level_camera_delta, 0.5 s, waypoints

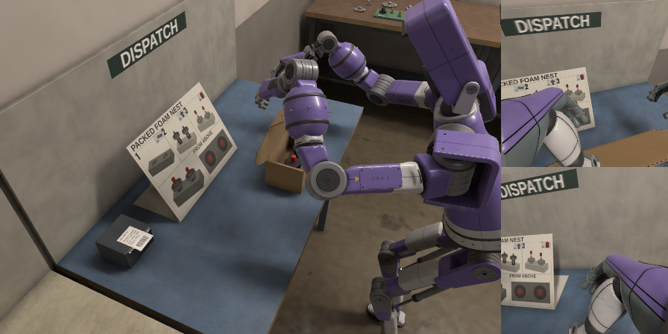R 120 746 1300, -34 76 -55, -85 0 53, 56, tips 15 12 124, 21 82 125, 4 82 125, -12 83 121. L 85 660 1041, 23 88 41, 92 -7 -38, 55, tips 15 -12 124, 21 -82 125, 4 -82 125, -13 -83 122. Base. Camera 1840, 0 67 74, 100 0 0

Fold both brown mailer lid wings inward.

R500500500500500500500t500500500i500500500m500500500r500500500 L399566428519490498501t500500500i500500500m500500500r500500500 B500500500
